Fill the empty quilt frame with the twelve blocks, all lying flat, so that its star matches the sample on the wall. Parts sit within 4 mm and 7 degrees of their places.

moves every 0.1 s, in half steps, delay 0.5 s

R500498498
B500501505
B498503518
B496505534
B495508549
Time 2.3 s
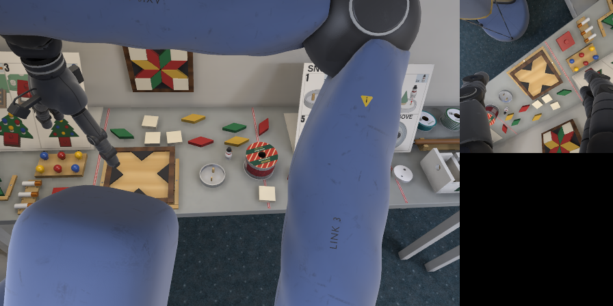C553 R431635356500600500417500556152t500408677i515590678m485590678e537548330

B494510560
B494511566
B493511567
B493510563
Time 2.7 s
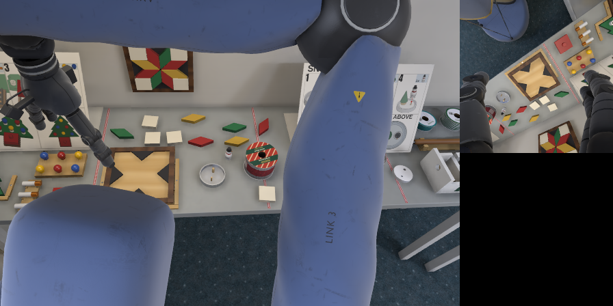C553 R425635354499600500414499551152t500408677i515590678m485590678e531548334

B495509554
B496507540
B498504523
hold
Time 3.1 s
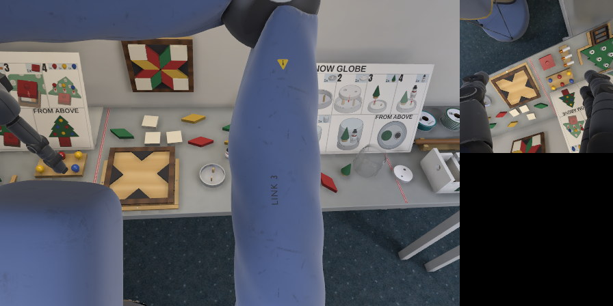C553 R395635342500600500405500532152t500408677i515590678m485590678e507548344

hold
hold
hold
hold
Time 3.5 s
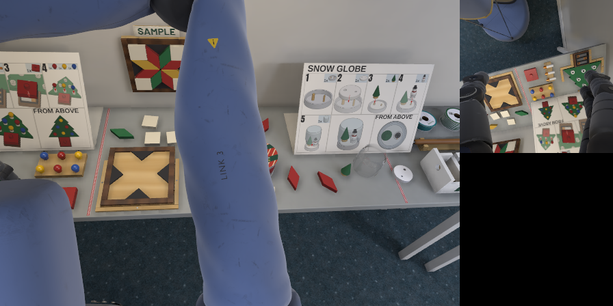C553 R382635334500600500403500522152t500408677i515590678m485590678e490548348

hold
hold
hold
hold
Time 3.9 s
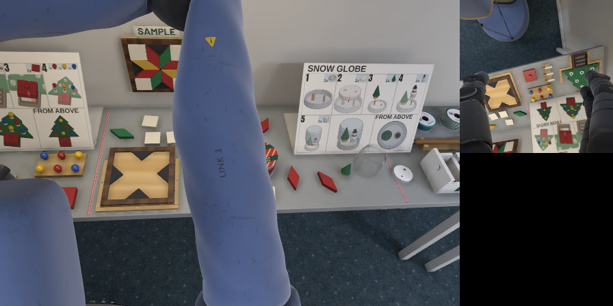C553 R383635334500600500402500522152t500408677i515590678m485590678e490548348

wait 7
R511504506500494500500t500503500i500497500m500497500e517486493
R521512514500488500500t500512500i500489500m500489500e531472482
R533516522500484500500i500488500m500488500e541468480
R540520527500480500500t500510499i500490499m500490499e547468481
R548524536500476500500t500507499i500490499m500490499e556462475
